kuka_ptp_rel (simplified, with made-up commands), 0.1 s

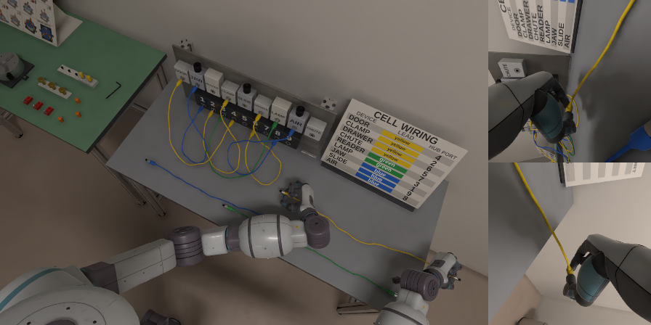R joints 45 57 -13 78 6 -49 0, 754 -828 44, 4 -79 -62, 100 -1 7, 1, tips 24 43 133, 27 73 135, 8 56 79. L joints 72 -17 -58 64 -36 -108 25, 762 -167 49, 5 79 -61, -100 0 -8, 1, tips 24 -43 133, 27 -73 136, 9 -56 78. Torso joints 441. Base. Camera 300 -236 1279, 37 20 -91, 46 -89 0

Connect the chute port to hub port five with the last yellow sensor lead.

R: PTP_REL {A1 -0.87, A2 0.98, A3 0.30, A4 2.59, A5 1.22, A6 -0.93, A7 -0.31}
R: GRIP(0.2)
L: PTP_REL {A1 0.98, A2 1.61, A3 -2.05, A4 3.01, A5 2.48, A6 -1.66, A7 -0.29}
L: GRIP(0.0)
